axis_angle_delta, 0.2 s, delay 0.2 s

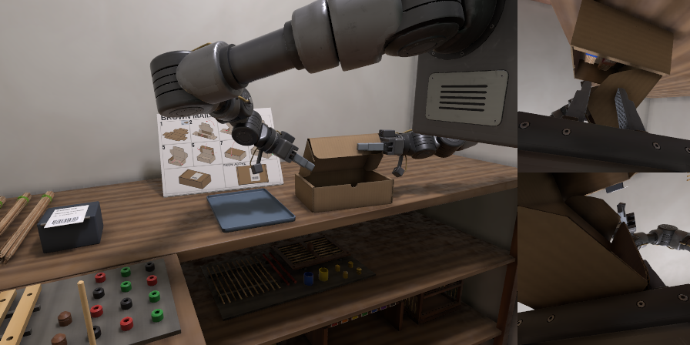R 488 -7 170, 29 96 5, -96 29 5, 69. L 505 155 129, -8 -82 -57, 100 -9 0, 36. Base. Camera -283 647 362, 88 -39 -26, -41 -91 -4

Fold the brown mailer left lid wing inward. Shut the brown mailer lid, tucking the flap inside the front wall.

right position: -0.1 0.1 -0.4; rotation: -0.80 -0.60 0.02 0.6; gripper: 6.9
left position: 0.0 0.3 0.1; rotation: 0.15 -0.30 -0.94 0.7
base: 0.0 0.0 0.0
